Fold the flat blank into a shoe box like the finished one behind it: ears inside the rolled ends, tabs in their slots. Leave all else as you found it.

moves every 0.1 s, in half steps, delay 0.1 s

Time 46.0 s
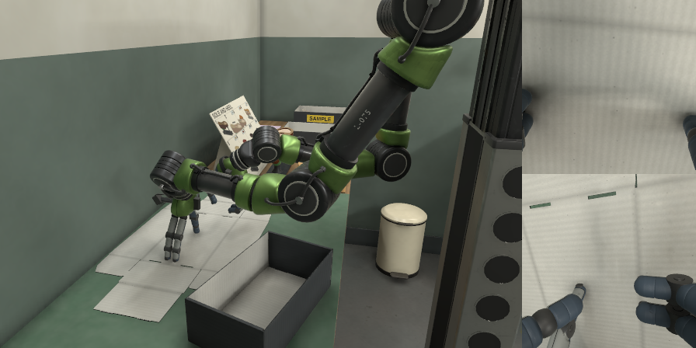C520 R470622510474596508592527473040t500471629i512528630m488528630e585588515 L449636487494600501527501596126t500575645i512426646m488425646e524576430

R459506512 Lt500495502
Li500500501
hold
R500500500
Lm500517505
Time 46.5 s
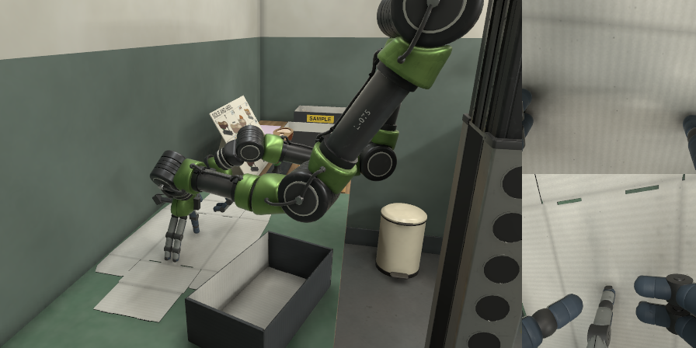C520 R462622512474596508592527473040t500471629i512528630m488528630e577587514 L449636487494600501527501596126t500575645i512426647m488425646e524576430

Li500501500
R522502495
R561504485500498500500 Li500501499
R597512476
R612518471 L510518498
R610526472
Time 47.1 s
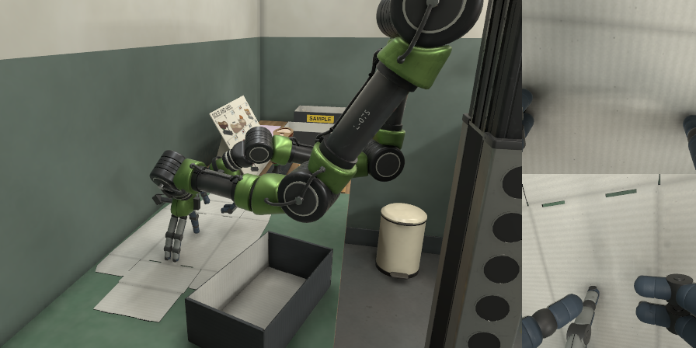C520 R470623510473596508593528474040t500471629i512528630m488528630e585588515 L449636486494600501527501596126t500576645i512426646m488426646e524576430

R604532473
R596540474500498500500
R587550478 Li500500501m500517505
R567554483
R540550491 Lt500494503
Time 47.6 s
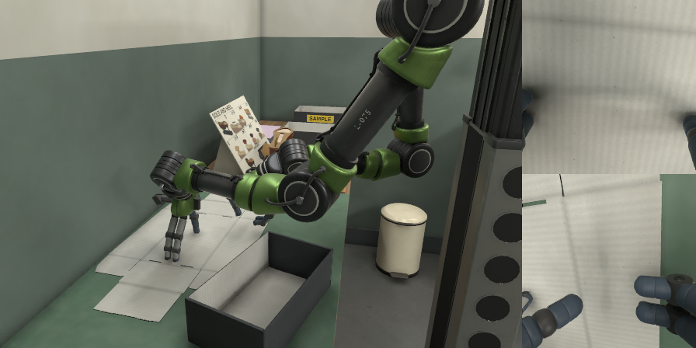C520 R493632504473596508593528475040t500471629i512528630m488528630e608586522 L449636486494600501527501596126t500575645i512426646m488425646e524576430

R517540494 Lm500518505
R504528498
R497516499
R490508502 Lt500494502i500500499
R483504506
